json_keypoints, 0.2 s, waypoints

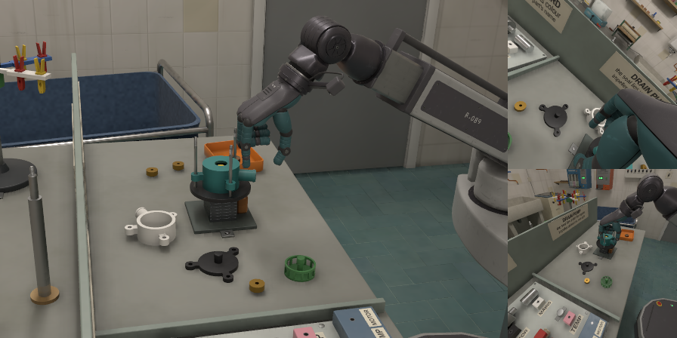R 610 202 168, 0 0 -100, 97 23 0, 24, tips 15 16 122, 16 73 123, 7 36 86, -8 31 78, -18 32 70. Base. Camera 734 1309 667, -9 -90 -42, -100 8 4
{"arm": {"points": [610.2, 201.6, 288.4, 589.0, 197.1, 168.3, 631.5, 207.2, 168.4], "thumb": [15.1, 16.0, 122.1], "index": [15.6, 73.4, 123.0], "middle": [6.6, 35.9, 86.3], "ring": [-8.2, 31.2, 78.1], "little": [-18.2, 32.2, 70.4]}, "base": [0.0, 0.0, 0.000]}

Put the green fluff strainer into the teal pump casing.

{"arm": {"points": [584.7, 240.3, 259.3, 567.4, 238.0, 139.3, 602.3, 243.4, 139.4], "thumb": [15.2, 23.0, 122.1], "index": [15.6, 69.4, 123.0], "middle": [5.8, 36.1, 85.8], "ring": [-8.2, 31.1, 77.7], "little": [-17.8, 31.8, 70.1]}, "base": [0.1, 0.1, 0.000]}
